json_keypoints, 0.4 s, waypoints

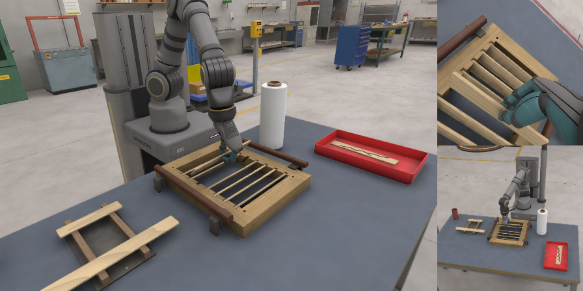R 415 -66 90, -53 12 -84, 83 -10 -54, 1, tips 13 29 105, 20 42 105, 5 44 105. Base. Camera 859 -496 420, -66 61 -44, 69 72 -3
{"arm": {"points": [478.3, -80.4, 190.3, 405.8, -64.5, 95.4, 423.3, -66.5, 84.0], "thumb": [12.6, 29.2, 104.6], "index": [20.0, 42.0, 105.3], "middle": [5.4, 43.8, 105.3]}, "base": [0.0, 0.0, 0.000]}

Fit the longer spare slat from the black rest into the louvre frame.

{"arm": {"points": [481.0, -65.2, 167.0, 409.1, -49.1, 71.8, 425.8, -51.1, 60.9], "thumb": [14.3, 41.1, 100.6], "index": [18.1, 35.6, 102.7], "middle": [5.0, 38.7, 102.6]}, "base": [0.1, 0.0, 0.000]}
